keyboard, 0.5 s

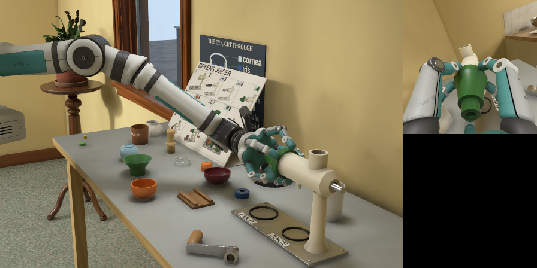R 185 372 1041, 49 0 -87, -27 95 -15, 64, tips 0 -39 147, 38 -13 147, 24 33 146, -23 33 146, -37 -12 147. Base. Camera 532, 0 28 96, 100 0 0

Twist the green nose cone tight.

> i27 l49 x18 thumb 0 7 -2 index -10 4 -4 middle -6 -9 -2 ring 6 -8 -2 little 10 3 -3
